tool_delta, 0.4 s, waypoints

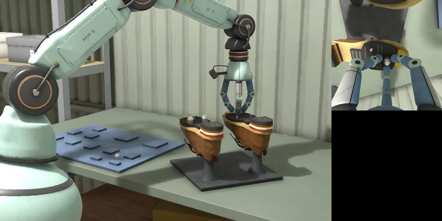R 220 339 1478, 1 100 0, 7 0 100, 24, tips 0 -20 147, 17 10 146, -17 10 147. Base. Camera 1295, 0 23 97, 100 1 0

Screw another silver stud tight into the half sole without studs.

R500501501500500398499t500500500i500500500m500500500
